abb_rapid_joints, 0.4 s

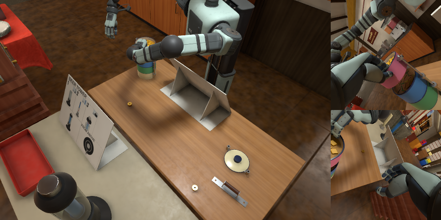R joints 135 55 42 100 36 -28 -90, 515 -250 281, 0 0 -100, 57 82 0, 30, tips 13 18 104, 18 61 106, 3 60 105, -11 61 102. L joints 106 11 46 92 -25 -43 -90, 370 -115 237, -28 -45 -85, 43 73 -53, 0, tips 13 -34 103, 17 -45 105, 4 -42 104, -11 -45 102. Torso joints 758. Base. Camera 651 908 979, -24 -59 -77, -94 35 2
T_ROB_R: MoveAbsJ [135.0,54.6,41.9,100.2,36.3,-28.1,-89.9], vmax, fine, tool0;
T_ROB_R: g_MoveTo 29.9;
T_ROB_R: Set_thumb [12.7,18.0,104.2];
T_ROB_R: Set_index [18.1,61.0,105.5];
T_ROB_R: Set_middle [3.4,60.2,104.9];
T_ROB_R: Set_ring [-10.5,61.0,102.3];
T_ROB_L: MoveAbsJ [105.6,11.5,46.3,92.1,-25.0,-43.1,-90.3], vmax, fine, tool0;
T_ROB_L: g_MoveTo 0.0;
T_ROB_L: Set_thumb [13.5,-33.7,103.4];
T_ROB_L: Set_index [17.0,-45.1,105.4];
T_ROB_L: Set_middle [3.6,-41.8,103.6];
T_ROB_L: Set_ring [-10.9,-44.7,102.2];
Set_torso [757.7];
Set_base [0.0,0.0,0.0];

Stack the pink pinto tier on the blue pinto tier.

T_ROB_R: MoveAbsJ [135.0,54.6,41.9,100.3,36.4,-28.0,-89.9], vmax, fine, tool0;
T_ROB_R: Set_thumb [12.4,17.7,104.3];
T_ROB_R: Set_index [18.1,60.9,105.5];
T_ROB_R: Set_middle [3.4,60.3,104.8];
T_ROB_R: Set_ring [-10.5,60.9,102.3];
T_ROB_L: MoveAbsJ [101.8,10.0,44.3,89.7,-26.1,-42.6,-93.0], vmax, fine, tool0;
T_ROB_L: Set_thumb [15.0,-59.6,89.5];
T_ROB_L: Set_index [16.6,-26.6,96.7];
T_ROB_L: Set_middle [4.3,-36.9,100.9];
T_ROB_L: Set_ring [-9.6,-39.6,100.1];
Set_base [0.0,-0.1,0.0];
